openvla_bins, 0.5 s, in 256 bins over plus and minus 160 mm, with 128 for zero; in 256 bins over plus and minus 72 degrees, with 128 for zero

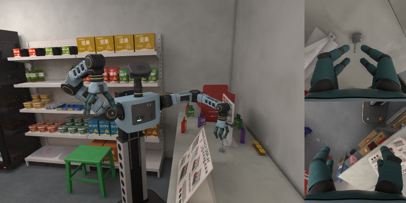R -245 37 853, 4 97 25, 81 -18 56, 112, tips 19 -66 131, 19 66 131, -19 66 131, -19 -66 131. L 500 256 1307, 3 97 26, -82 17 -55, 24, tips 19 20 131, 19 -20 131, -19 -21 131, -19 20 131. Base. Camera 701, -4 -97 -25

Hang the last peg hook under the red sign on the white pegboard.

128 128 128 128 128 128 255 128 128 128 128 128 128 128 128 128 128 128 128 130 160 137 128 128 128 55 128 128 128 128 128 128 128 128 128 128 128 128 128 128 128
